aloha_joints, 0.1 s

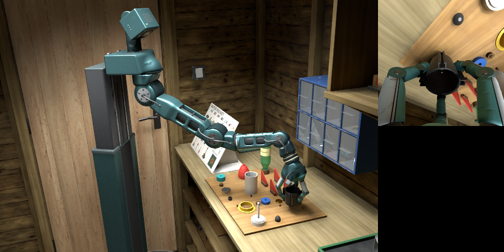R joints 5 53 46 -17 -67 -138, 692 -59 884, 2 15 -99, -74 67 8, 57, tips 0 -35 152, 34 19 152, -32 19 152. Torso joints 656. Base. Camera 650 -1368 1627, -27 91 -32, 96 26 -5
[0.083, 0.922, 0.804, -0.301, -1.175, -2.403, 0.39, 0.000, -0.035, 0.152, 0.034, 0.019, 0.152, -0.032, 0.019, 0.152, 0.656, 0.000, 0.000, 0.000]

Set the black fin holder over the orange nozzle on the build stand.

[0.144, 0.960, 0.811, -0.265, -1.327, -2.078, 0.29, 0.000, -0.019, 0.147, 0.012, 0.007, 0.144, -0.011, 0.007, 0.145, 0.656, 0.000, 0.000, 0.000]
